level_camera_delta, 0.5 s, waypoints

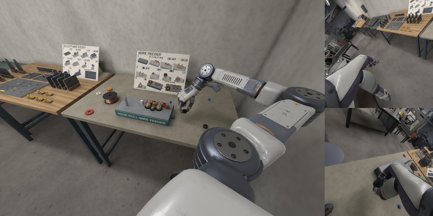R 121 418 483, 0 100 0, -95 0 -32, 10, tips 15 29 124, 15 63 126, 7 44 67, -10 40 59, -21 40 54. L -591 -68 -114, 0 100 0, 81 0 -58, 96, tips 15 12 123, 21 -106 124, 4 -106 125, -13 -107 122, -28 -104 102. Base. Head -55 40. Camera 507, 0 64 77, 100 0 0

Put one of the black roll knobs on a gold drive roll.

R377474553500481500490t501516496i503482494m500501496r500501498l500501498 L500500501 B500500500 E500500
